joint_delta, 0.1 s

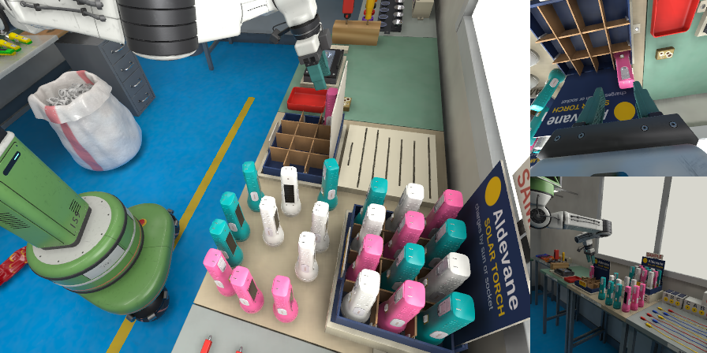R joints 37 89 -106 104 66 -74 94, 929 45 191, 30 -11 -95, 35 94 0, 51. Torso joints 510. Base. Camera 786 -618 630, -5 63 -78, 99 -6 -11

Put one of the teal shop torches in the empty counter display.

R578506496590482501475500 T507 B500500500
